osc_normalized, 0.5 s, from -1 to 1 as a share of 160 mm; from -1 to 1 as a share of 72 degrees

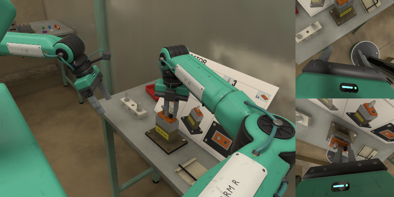R 590 142 982, 0 -1 -100, 55 -83 0, 19. L 411 289 1023, 30 -30 -91, -70 -72 1, 80. Base. Camera 125 -300 1442, 54 66 -53, 78 -63 0

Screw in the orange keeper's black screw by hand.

[-0.001, 0.001, 0.000, -0.002, 0.006, 0.811, 0.66, 0.000, 0.000, 0.000, 0.000, 0.000, 0.000, -0.45, 0.000, 0.000, 0.000]
